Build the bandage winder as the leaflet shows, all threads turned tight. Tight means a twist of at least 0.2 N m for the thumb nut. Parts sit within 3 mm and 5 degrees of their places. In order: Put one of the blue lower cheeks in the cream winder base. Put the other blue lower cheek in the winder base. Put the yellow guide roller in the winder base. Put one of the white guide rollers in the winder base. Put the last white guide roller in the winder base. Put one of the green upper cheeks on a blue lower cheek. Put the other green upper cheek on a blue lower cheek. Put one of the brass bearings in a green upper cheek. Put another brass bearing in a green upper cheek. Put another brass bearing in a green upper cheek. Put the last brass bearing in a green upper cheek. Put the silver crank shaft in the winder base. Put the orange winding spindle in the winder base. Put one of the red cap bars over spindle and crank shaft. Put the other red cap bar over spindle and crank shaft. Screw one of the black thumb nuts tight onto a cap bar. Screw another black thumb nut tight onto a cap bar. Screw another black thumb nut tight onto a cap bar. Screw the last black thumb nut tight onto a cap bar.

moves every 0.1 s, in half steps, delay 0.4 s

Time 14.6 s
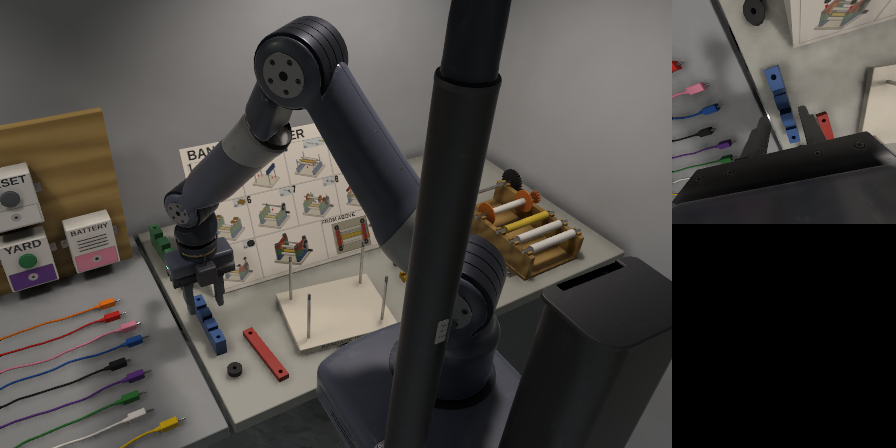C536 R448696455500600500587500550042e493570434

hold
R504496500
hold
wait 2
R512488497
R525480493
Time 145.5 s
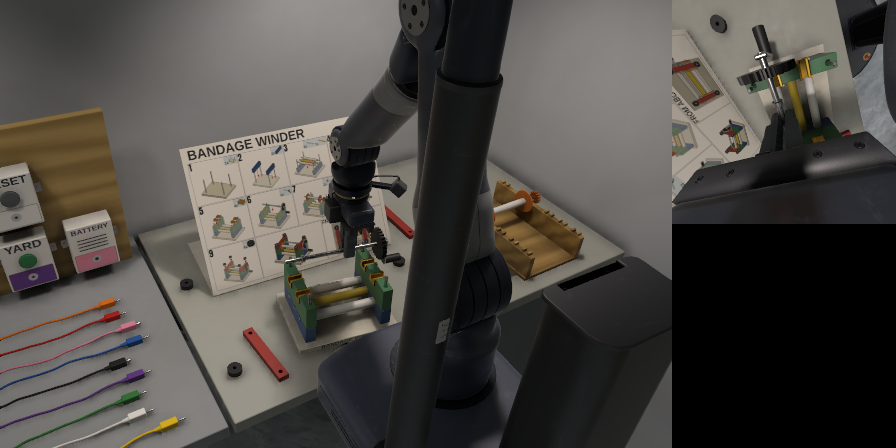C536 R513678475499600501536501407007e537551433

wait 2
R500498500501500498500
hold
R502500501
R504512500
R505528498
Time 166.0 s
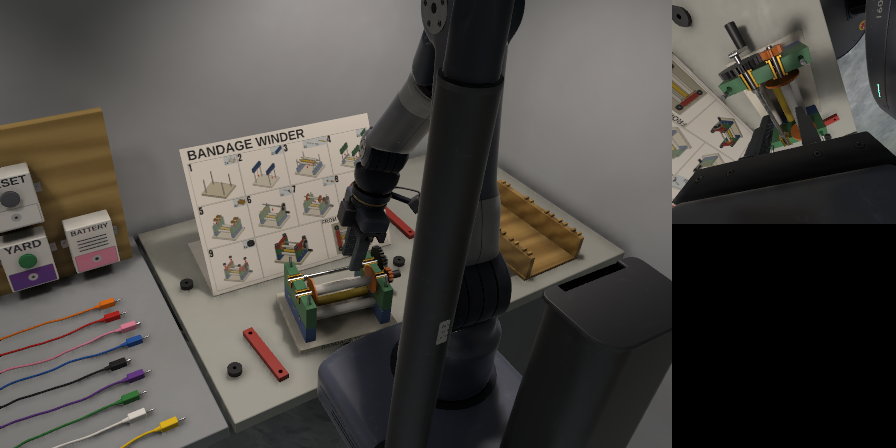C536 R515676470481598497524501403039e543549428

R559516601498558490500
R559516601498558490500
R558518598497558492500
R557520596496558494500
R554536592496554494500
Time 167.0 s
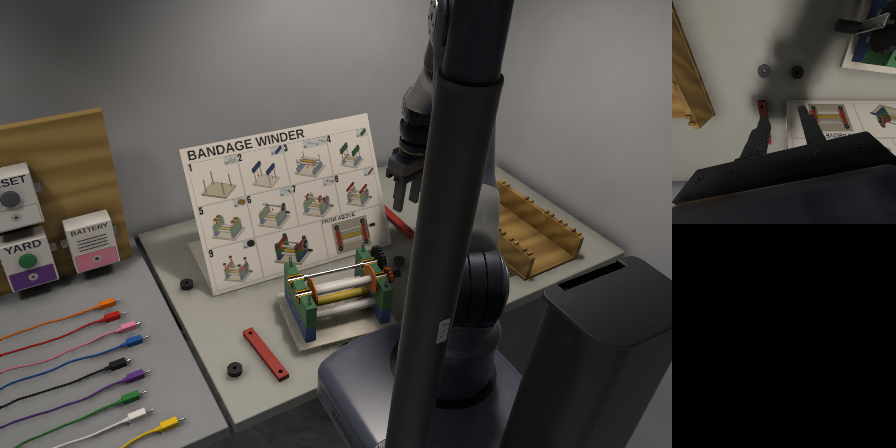C536 R548683526498600502423500436042e550567467

R500526500
R500508500501500498500
hold
hold
hold
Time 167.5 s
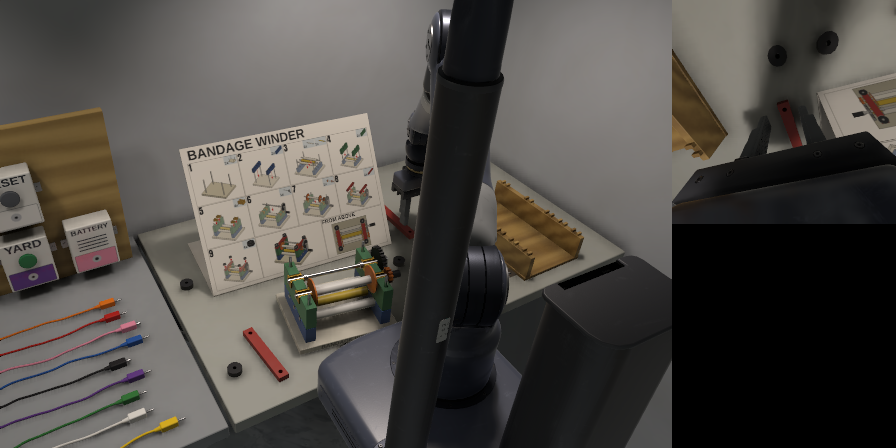C536 R552701534500600500413500450042e551579479

hold
R499498497
R499496497
hold
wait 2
R502518496500498500500
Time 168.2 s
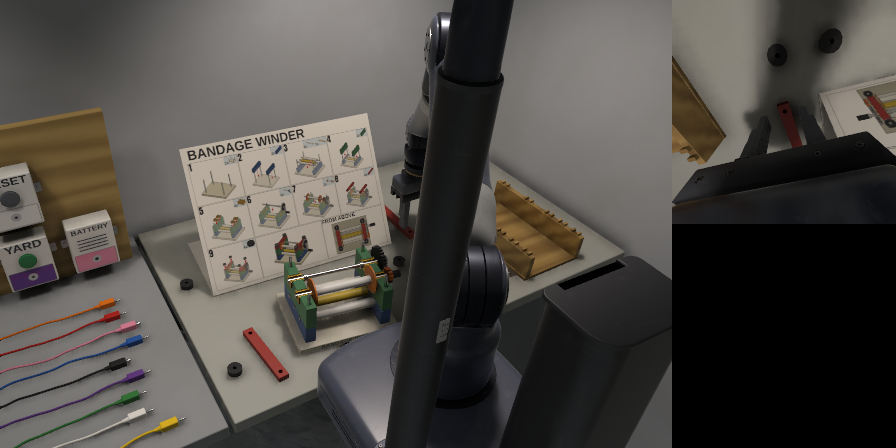C536 R552701534500600500413501450042e551579479

R504536495
R504544495500498500500
R502538496502498501500
R502522496
R501506498
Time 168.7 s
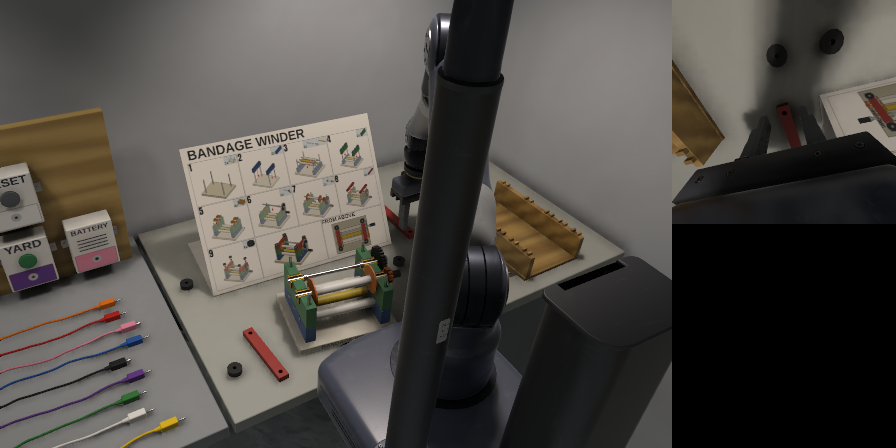C536 R552705533500600500414500449042e551581481

hold
R501498498500500500460
R501498498500500500460
R501498498500500500460
hold
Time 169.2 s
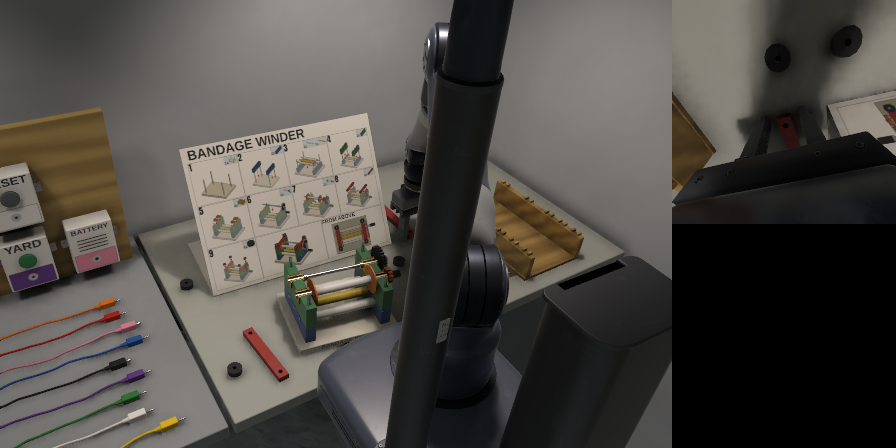C536 R553710533500600501414500448042e551584483

hold
hold
hold
hold
R501480498
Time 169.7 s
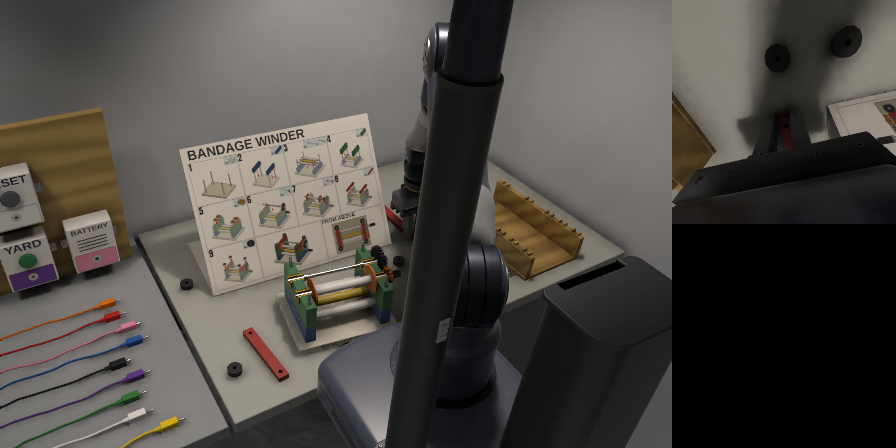C536 R553710533500600501414500448019e551584483

R502458496
R503432488
R505414478
R510406461
R515410443
R519422425500494500500
R516438416500484500500
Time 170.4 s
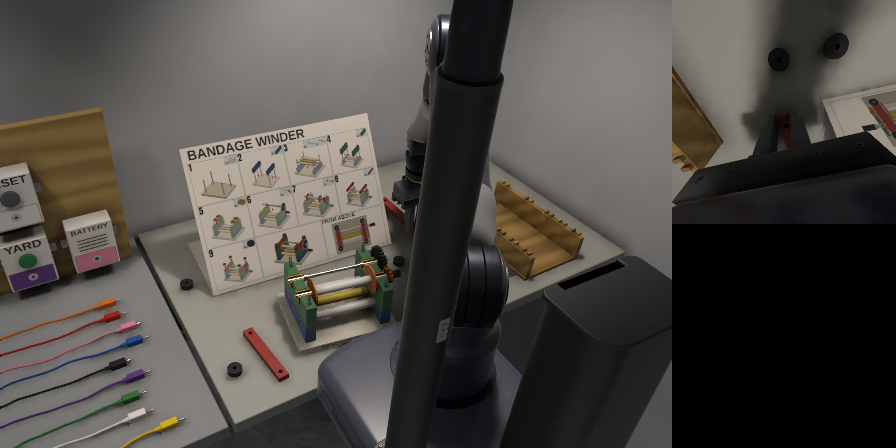C536 R553702532500600501414501448019e551578479

R503454421498462499500
R487466434498438499500
R474478448498426499500
R470484459500424500500
R469490470499424502500
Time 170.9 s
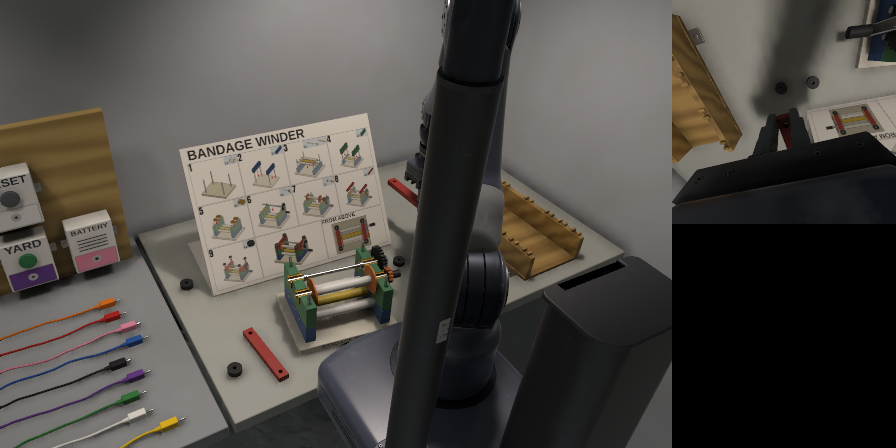C536 R557679514500600501419501441019e553558454

R469494476499424502500
R466496477500424500500
R466496479500424500500
R465496481500424500500
R464498483499424502500
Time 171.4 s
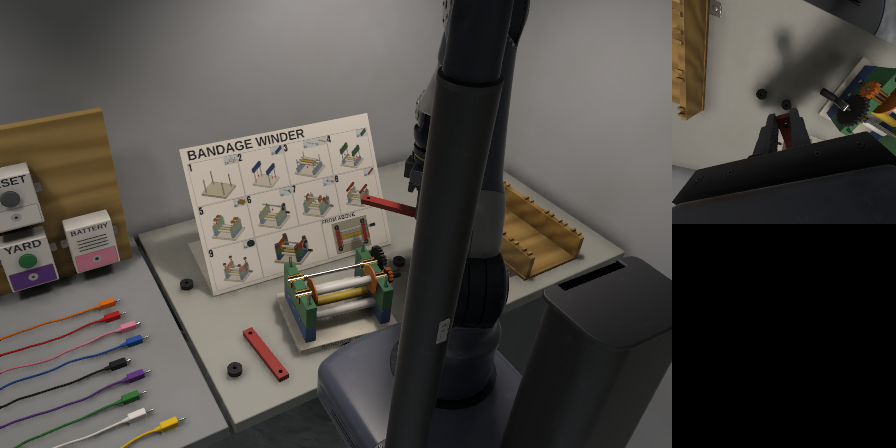C536 R550674502500600501476501403019e549554444

R465500485499424502500
R465500485500424500500
R465500485500424500500
R465500485500424500500
R465502485499424502500
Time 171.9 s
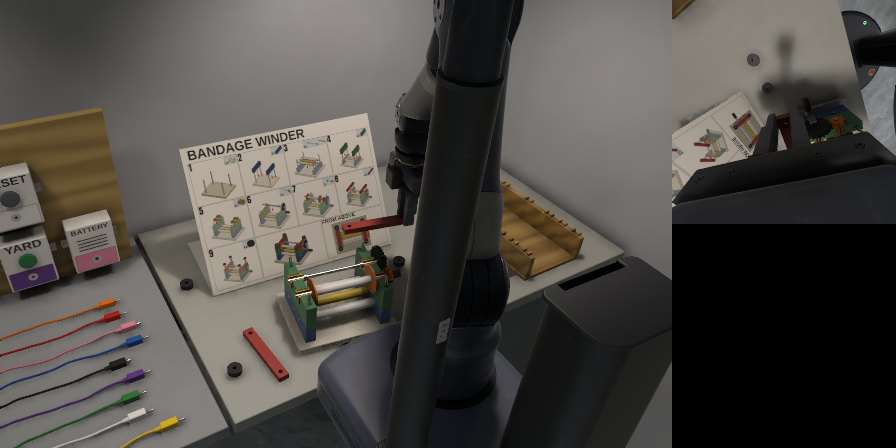C536 R540674497500600501546500411019e546552441

R465502485499424502500
R465502485500424500500
R465504485500426500500
R469506485500430500500
R473506486499438502500
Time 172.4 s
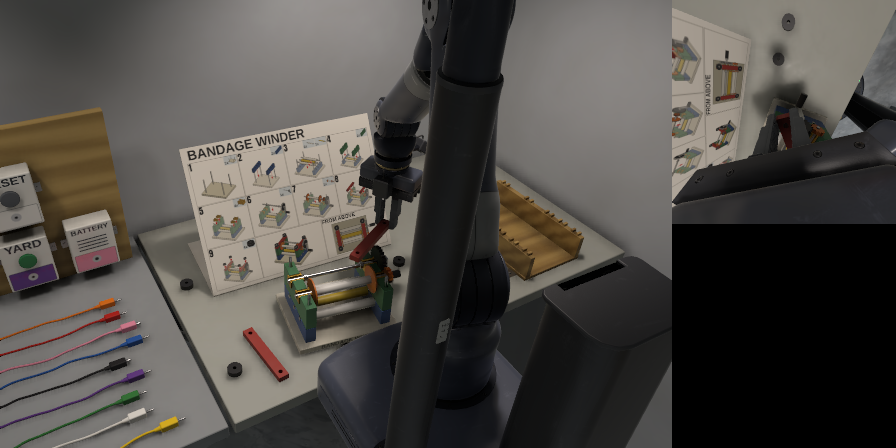C536 R530674493500600500593500464019e542552439

R478508491499454502500
R485510494500468500500
R494506498500484500500
hold
hold
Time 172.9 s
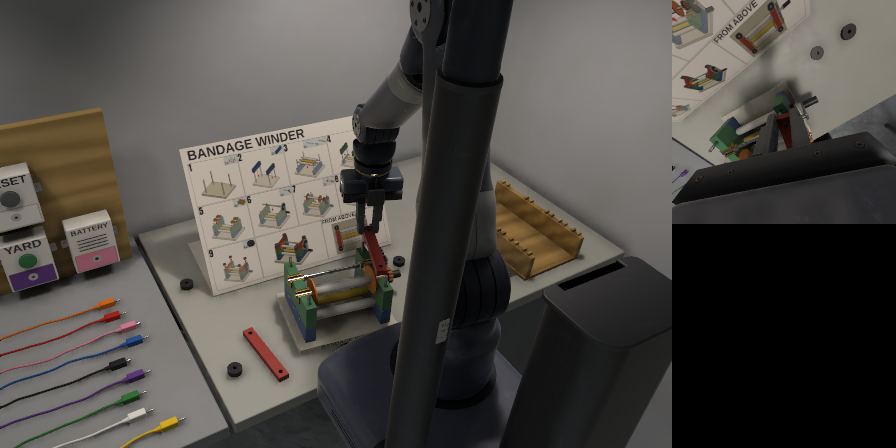C536 R521676489500600500596500527019e539552439

hold
hold
hold
R502500501
hold
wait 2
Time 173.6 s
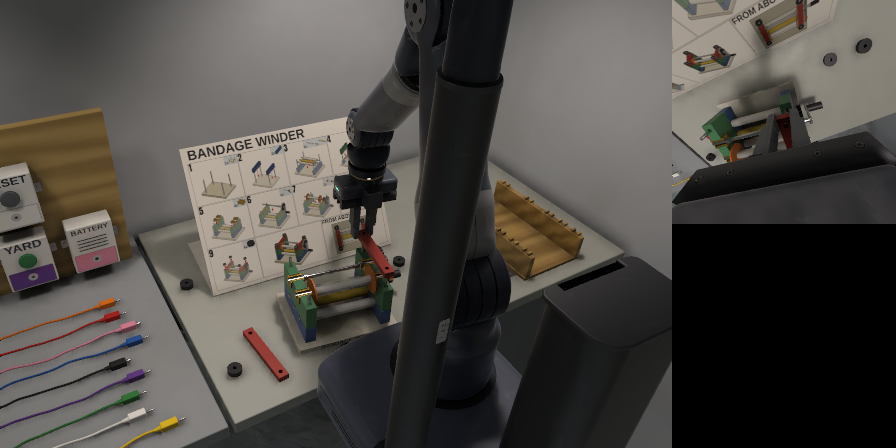C536 R520677489500600500593500537019e538553440

R503510499
R503518499500498500500
hold
R500504500
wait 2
R501504498
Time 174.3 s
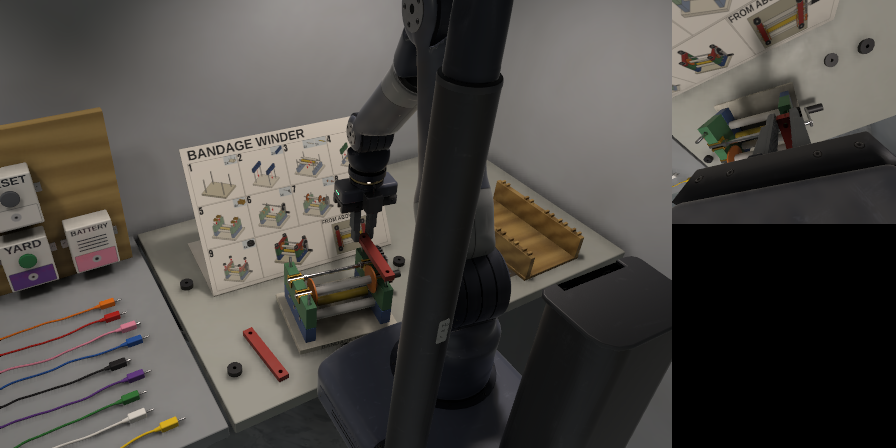C536 R520680489500600500593500538019e538553442

R503510499
R503514499
R501514498
R501508498
hold
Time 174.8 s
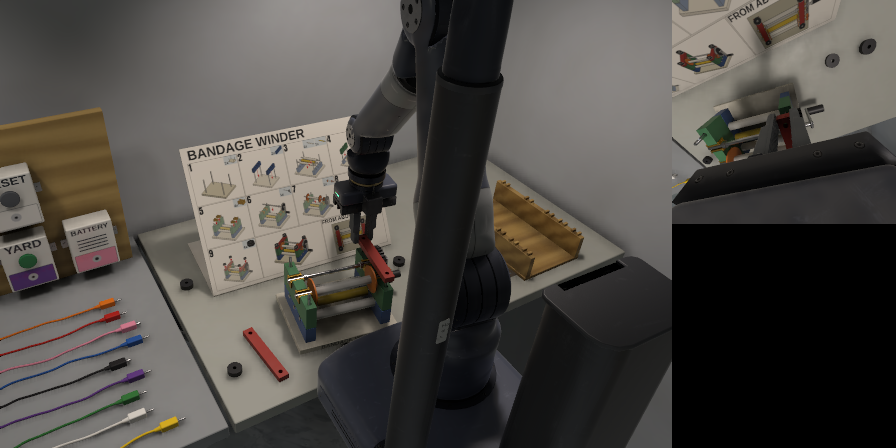C536 R520680489500600500593500538019e537554442

hold
R503504497
R505504498
hold
R504504500
R504504502
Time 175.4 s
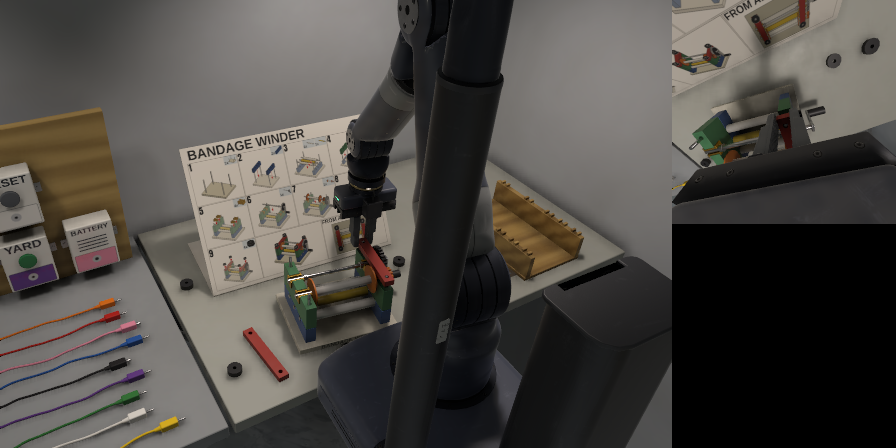C536 R520682489500600500593500538019e537555444

R501504503
R499504502
R497504501
R497502497
R500498494
hold
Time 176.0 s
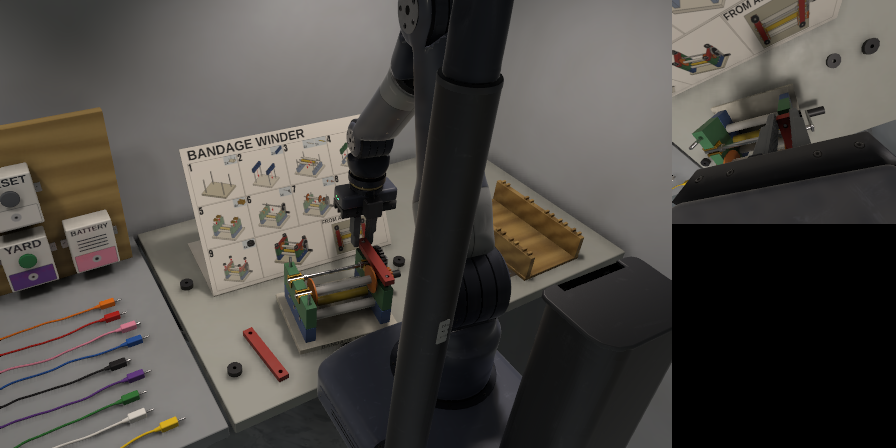C536 R520683489500600500593500538019e537555445

R502498494
R503500497
R503502499
hold
hold
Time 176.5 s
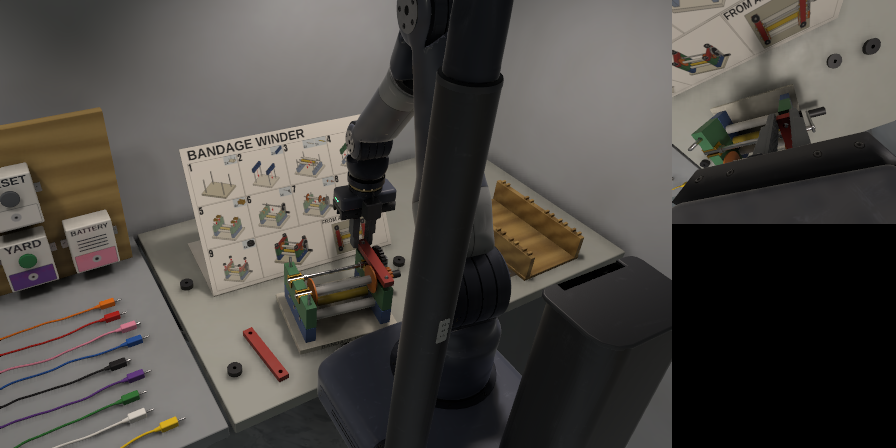C536 R520683489500600501593500538019e537555445

hold
R501506498
R501512498
R503510499
hold
hold
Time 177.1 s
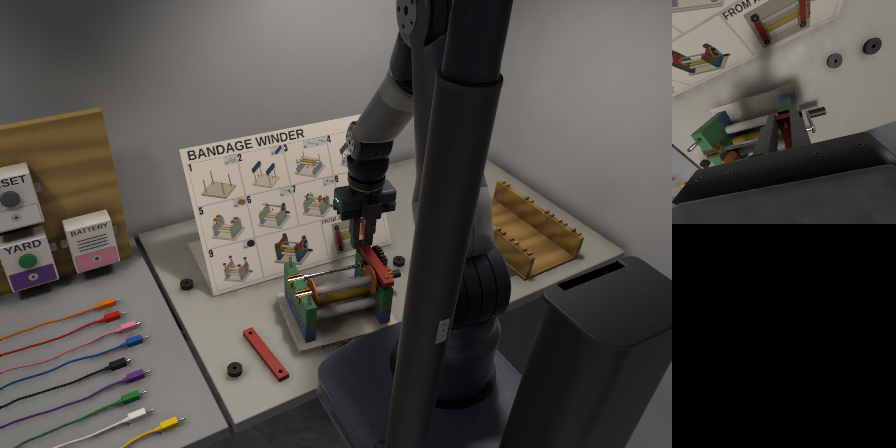C536 R520684489500600500593500538019e536555445

hold
R501500498500500500510
R501500498500500500508
hold
hold
hold
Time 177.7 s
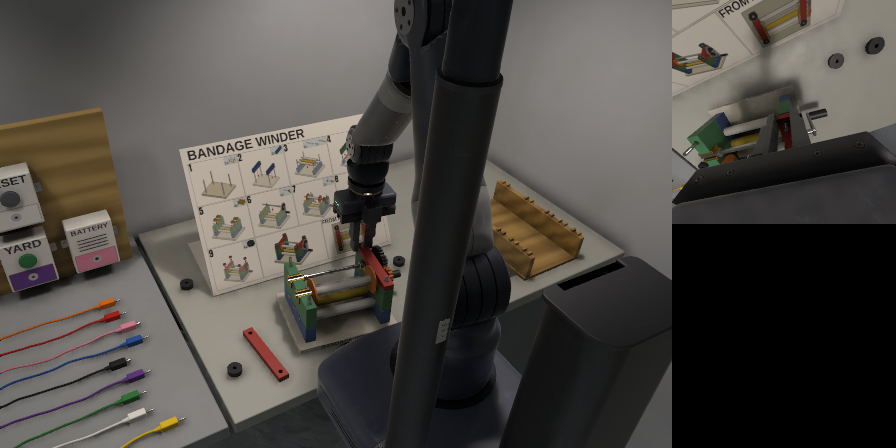C536 R520685489500600500593500537019e536556447

hold
R499482497
R494464493
R471462470500496500500
R446470447500490500515
R432478430500488500500
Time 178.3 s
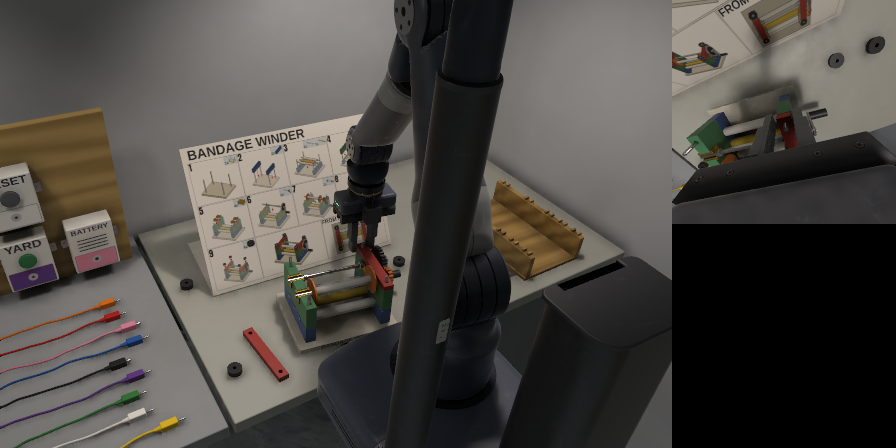C536 R520685489500600500593500537027e536556447

R428484424500488500500
R426486423500488500500
R424488422497488501500
R425490425497488501500
R425492427499488502500
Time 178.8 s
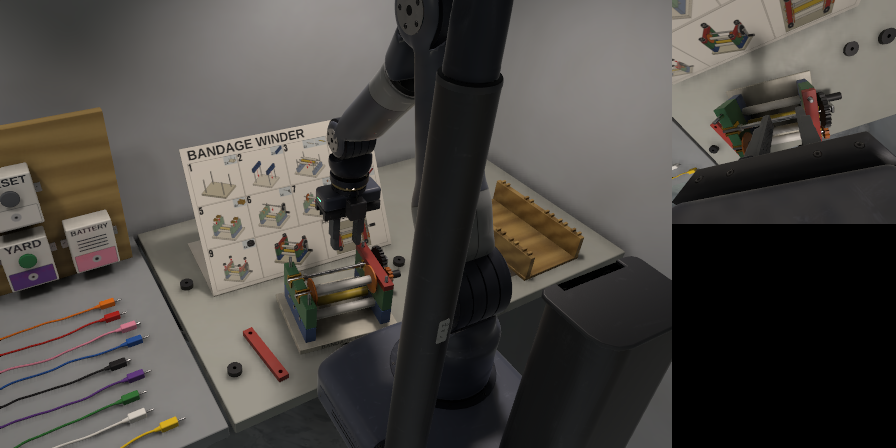C536 R508677477500600501590499544042e534551432

R426506428499488502500
R430526429499490502500
R442554441499492502500
R455578453499492502500
R471592470
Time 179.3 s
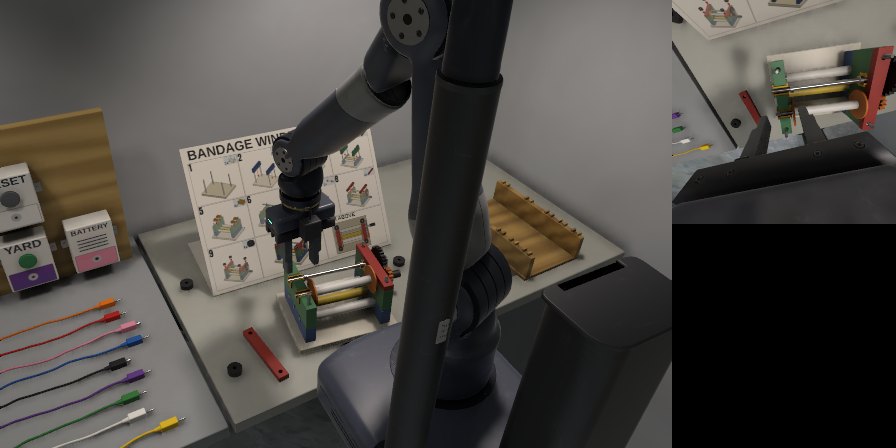C536 R487674456500600501584499554042e528550424

R483592484498498499500
R494572493
R499550497
R503524499
hold
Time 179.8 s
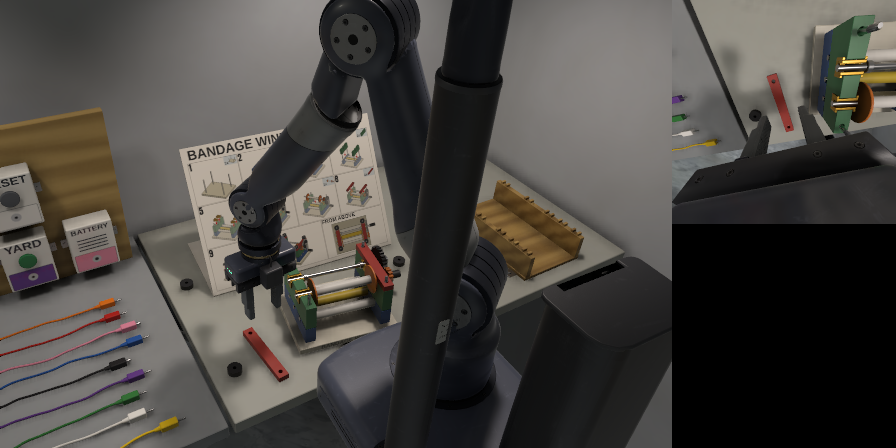C536 R475692444500600501581499559042e506560429

hold
hold
hold
hold
R502516501
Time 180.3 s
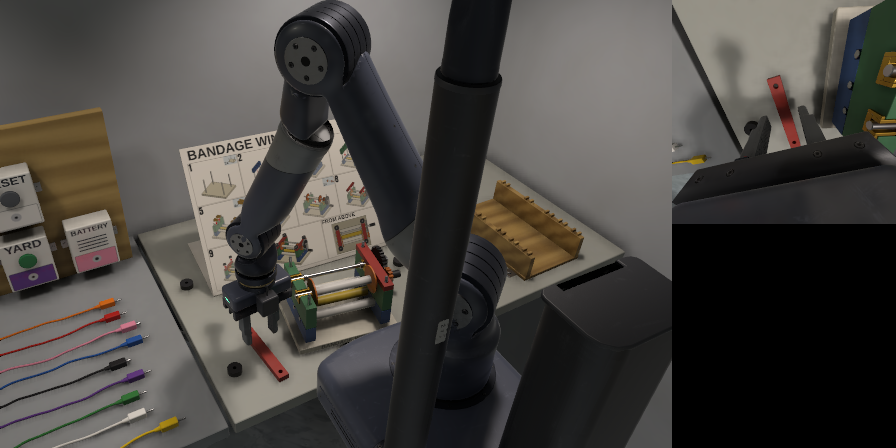C536 R474702443500600500581500559042e500564431

R500534500
R499540502501502503500
R502536501
R503522499500500500500
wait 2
R502498501500500500460
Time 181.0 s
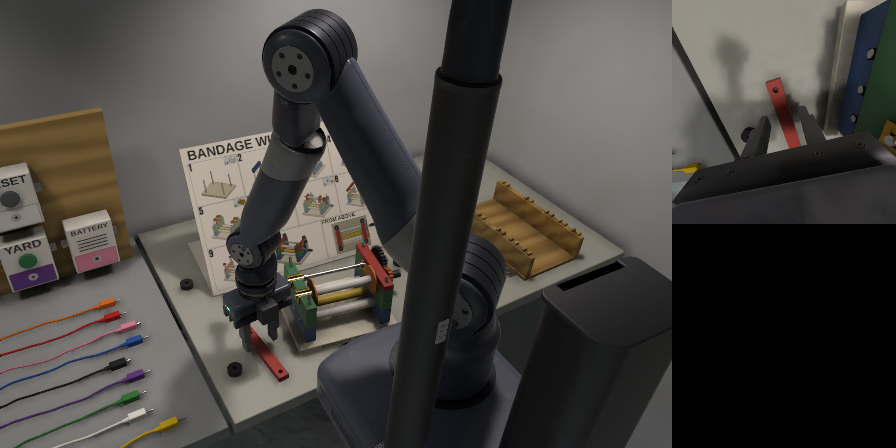C536 R474709443499600501581500558042e494570434

R502498501500500500460
R502498501500500500460
hold
hold
hold
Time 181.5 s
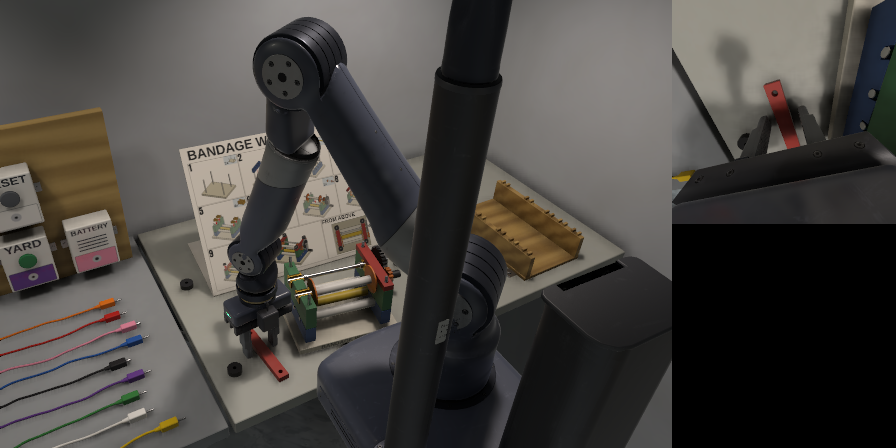C536 R473710443500600501581500559036e493571434

hold
hold
R502482501
R504462502
R508436506500502500500
R512418512500504500500
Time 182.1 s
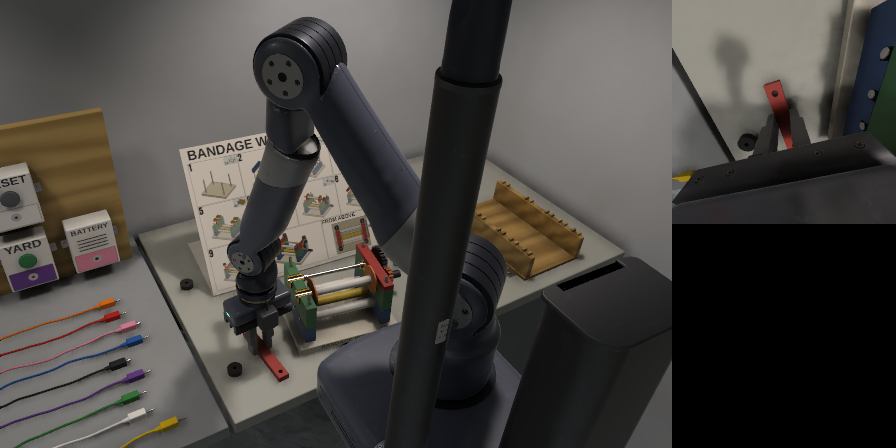C536 R473710443500600501581500559019e493571434

R520408526500508500500
R527408538500512500500
R536416548500516500500
R543426557500520500500
R547440563500522500500
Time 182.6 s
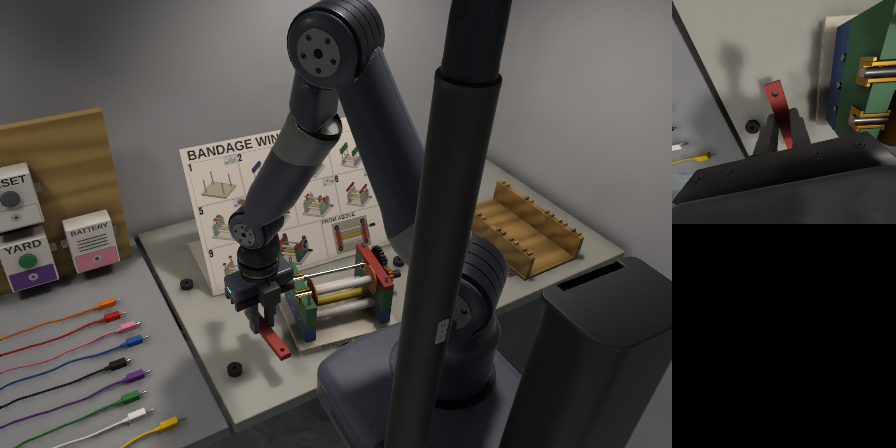C536 R476693446500600501583500556019e509559430

R546458561500520500500
R535488545501514498500
R521512526501508498500
R508516512
hold
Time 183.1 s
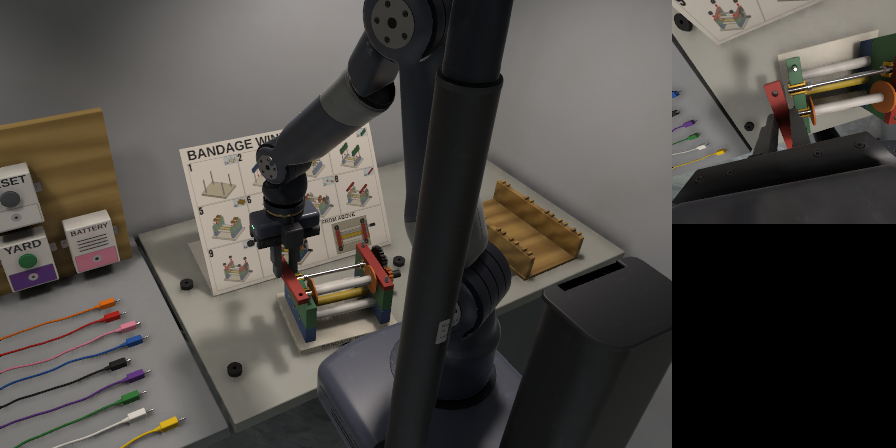C536 R486675460499600500591501542019e526551427

hold
hold
R500508500
R500518500
R500522500500502500500
R500520500
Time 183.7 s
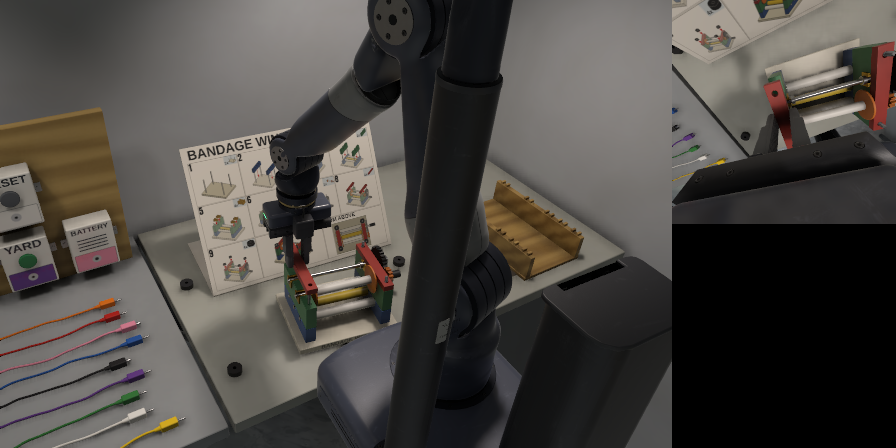C536 R490677465500600501593500537019e528552430

R503518499
R503516499
hold
hold
hold
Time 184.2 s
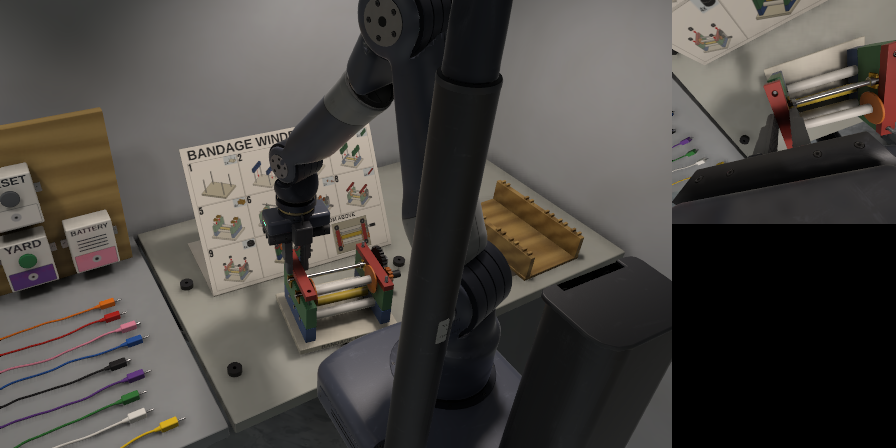C536 R489681465500600501593500537019e524554433

R502508501
R502516501
R502514501
hold
hold
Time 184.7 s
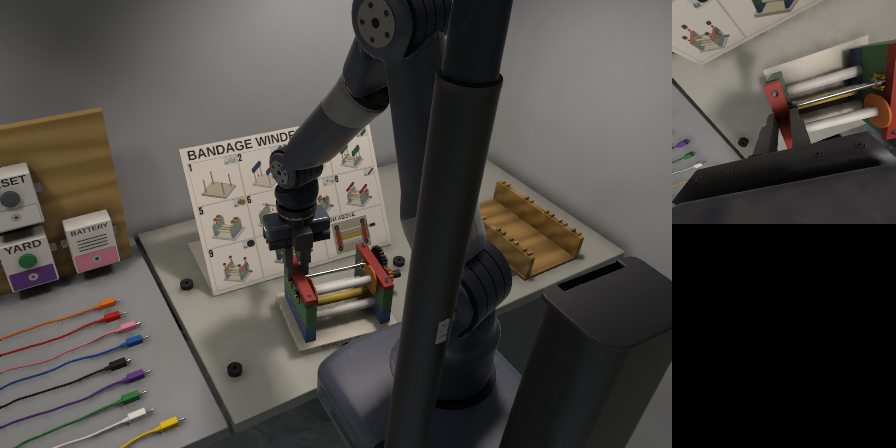C536 R489684465500600501593500537019e523554434

R500502500500500500510
R500502500500500500508
hold
hold
hold
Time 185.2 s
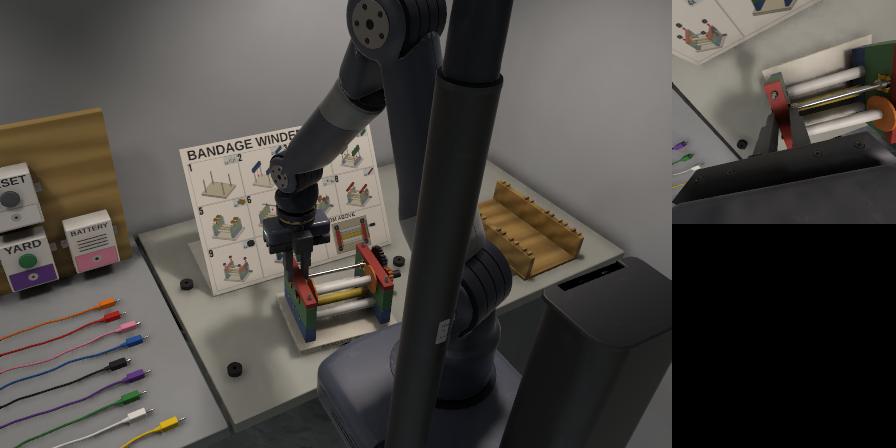C536 R489685465500600500593500537024e521555435

hold
R503482499
R500466496500496500500
R486464477500478500500
R469472454500458500519
R457490438500442500500
R450510429499432502500
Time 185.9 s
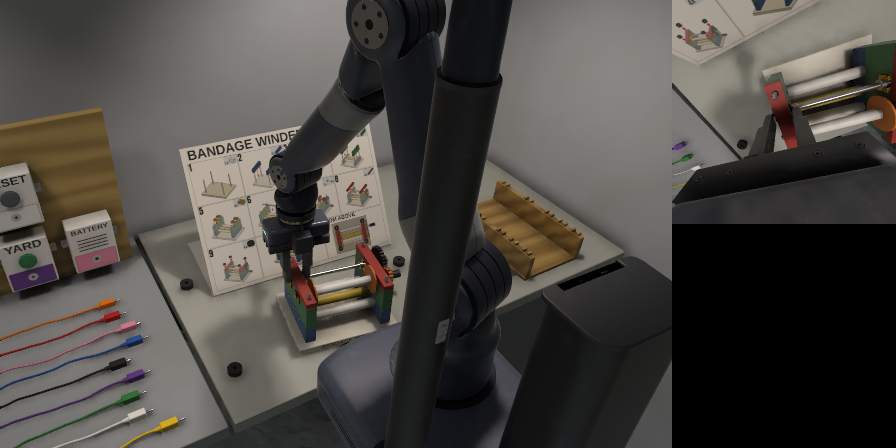C536 R489683465500600501593500537027e524554433

R448524424499428502500
R448530424500430500500
R449538426500430500500
R452548430499434502500
R460560442497444501500
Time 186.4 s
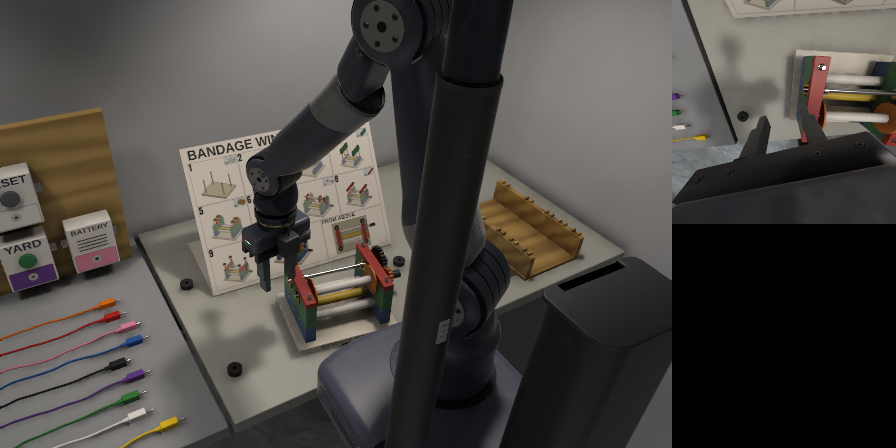C536 R479680450500600501565500576046e519553425

R468566454498456499500
R481556473500474500500
R494540489499490502500
R501522498
hold
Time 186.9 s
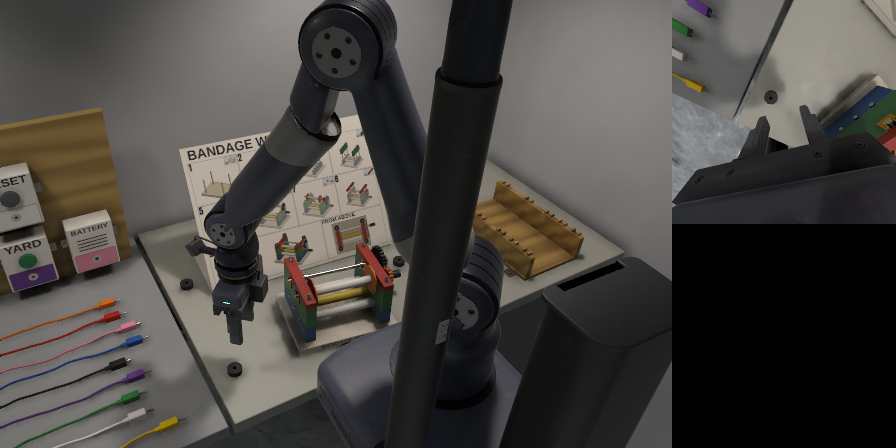C536 R466693432500600501512499599046e501561421

hold
hold
R502516501
R502532501
R502538501
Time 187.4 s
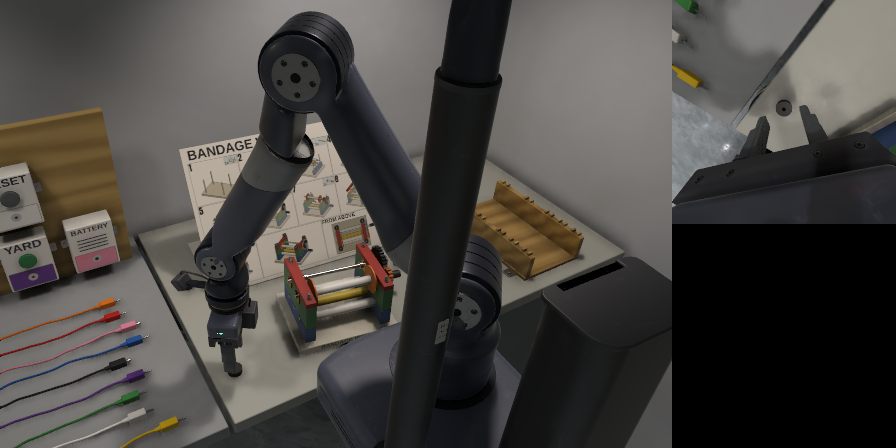C536 R464701429500600500504500600046e496565422

R502534501
R502520501
hold
hold
R503498499500498500460
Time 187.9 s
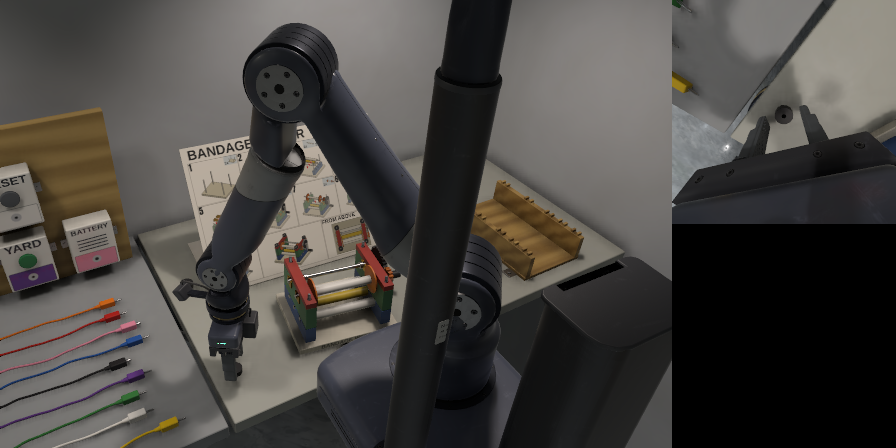C536 R464709429500600500504500600046e490570423

R503498499500498500460
R503500499500500500460
R502500501500500500463
hold
hold
hold
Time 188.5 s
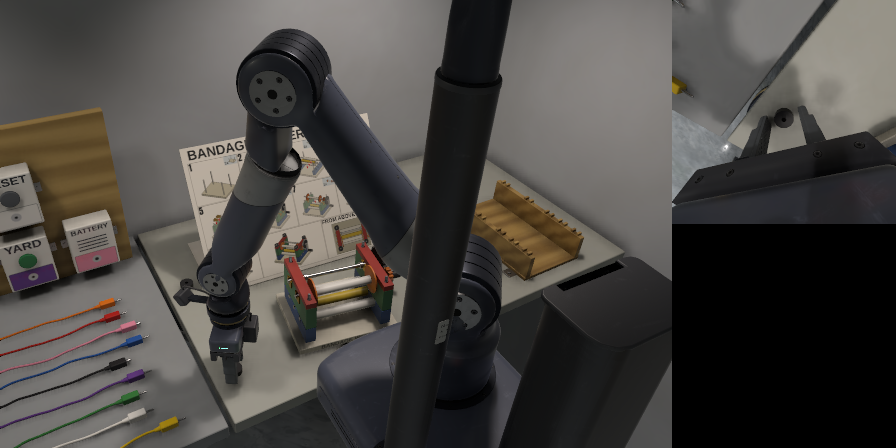C536 R464709429500600500503500600032e489571423

hold
R511484500500496500500
R524470499500486500500
R552460500500470500500
R575456502500454500500
R591456501500446500500
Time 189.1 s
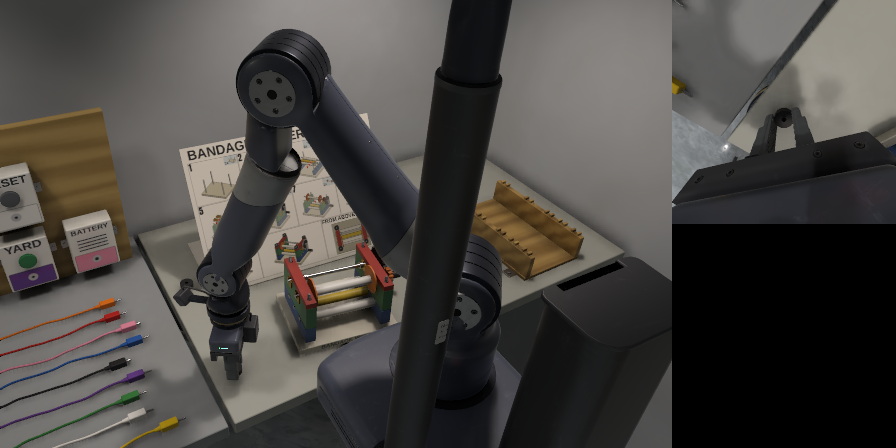C536 R464708429500600500502500600024e490570423

R599458503500440500500
R599458507500438500500
R598458515500434500500
R595458527501434498500
R591458536501434498500
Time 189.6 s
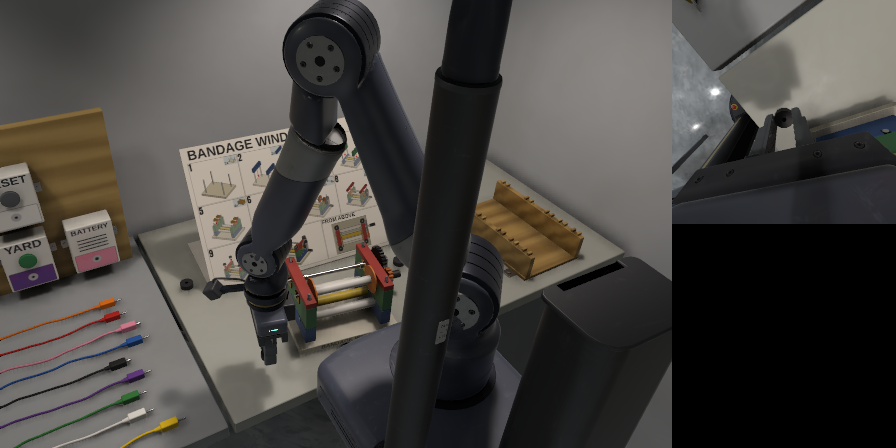C536 R484697430499600500460499592024e507558423

R587456550501432498500
R581458560503432499500
R574460571503434499500
R566462576501438498500
R560464578501438498500
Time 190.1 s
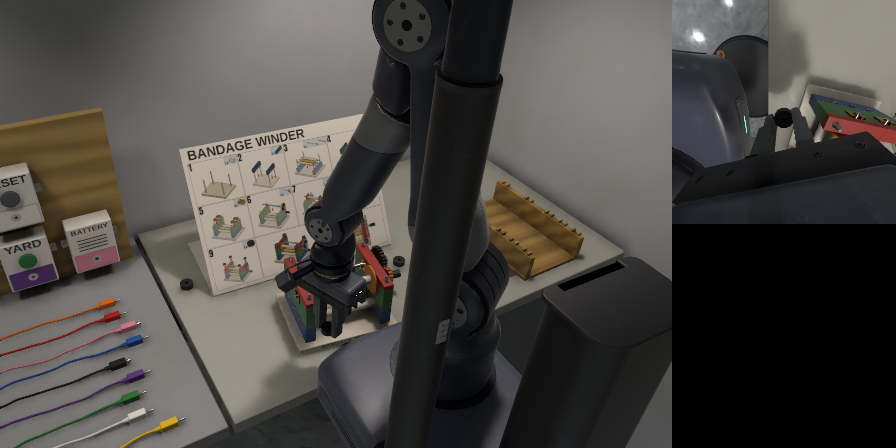C536 R507687436499600500418499557024e528550422

R558470574501442498500
R545484558501456498500
R530498541501470498500
R514502523
hold
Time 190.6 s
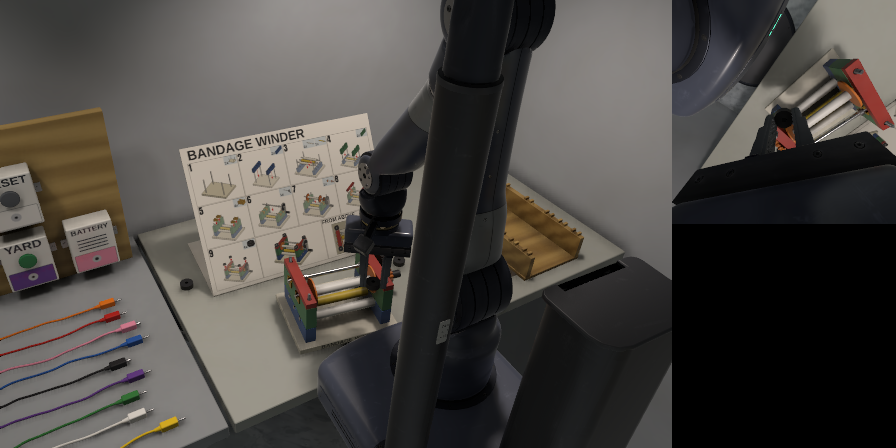C536 R526677455499600500400499501024e546547416

R501500503502498501500
hold
R500498500500500500500
hold
hold
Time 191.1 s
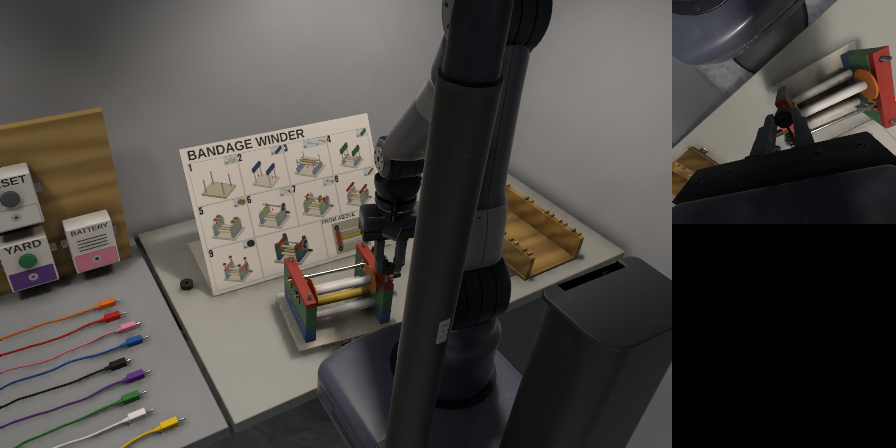C536 R531676462500600500401500483024e546547418

R502500501
hold
R500504500500504500500
R501512498500510500500
R501516498500520500500
R502512501500534500500
R502508501500538500500
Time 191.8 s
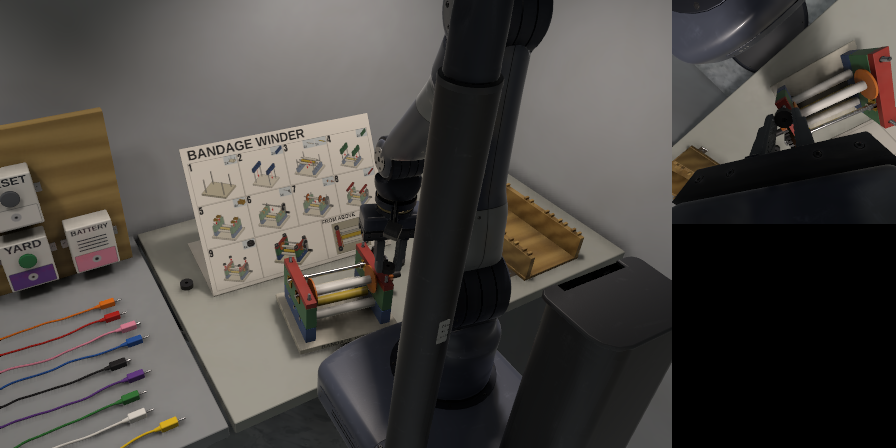C536 R531676462500600501401500483024e546547419

R500506500500530500500
R500504500500520500500
hold
hold
R503504499500500500506
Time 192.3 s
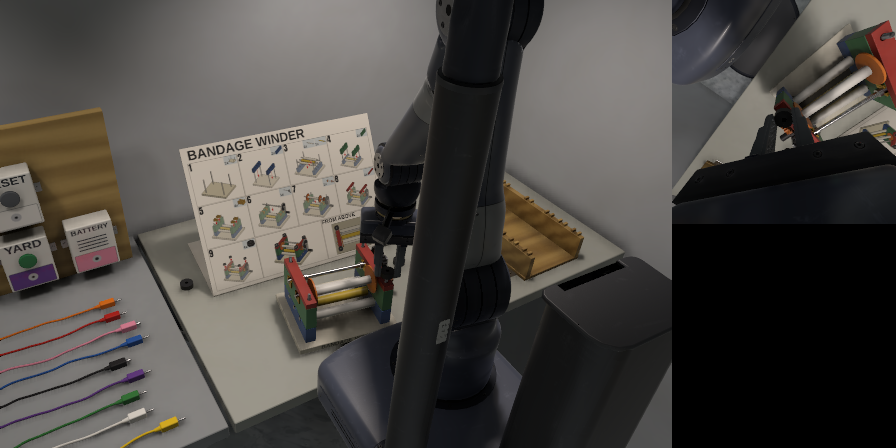C536 R531679462500600501400500508024e545548423

R503506499
R501506498
R500504500500508500500
R503504499500548500500
R503504499500590500500
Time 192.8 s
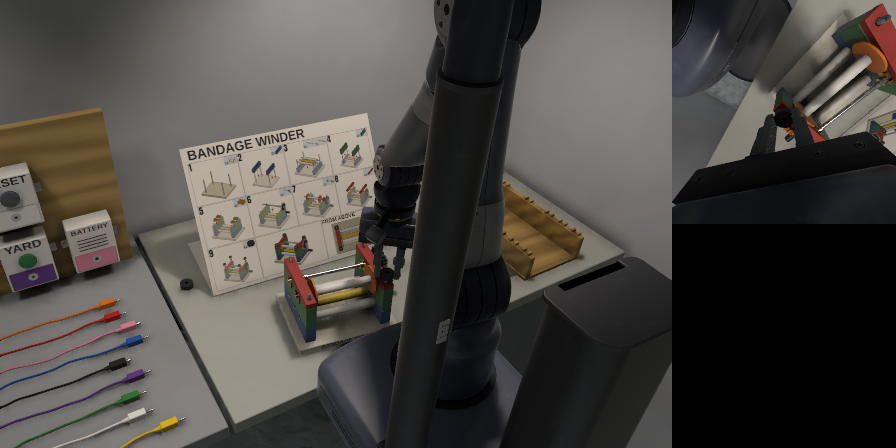C536 R531680462500600501401500514024e545548424

R503504499498610499500
R503504499498614499500
R503504499500616500500
R503504499500618500500
R502504501500616500500
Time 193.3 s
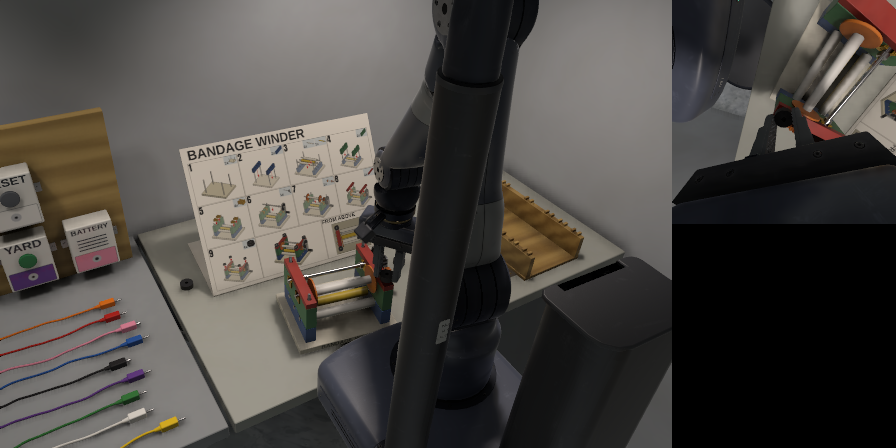C536 R531681462500600501417499556024e544548424

R502504501500616500500
R502504501500616500500
R502504501500616500500
R502504501499616502500
R502504501499616502500
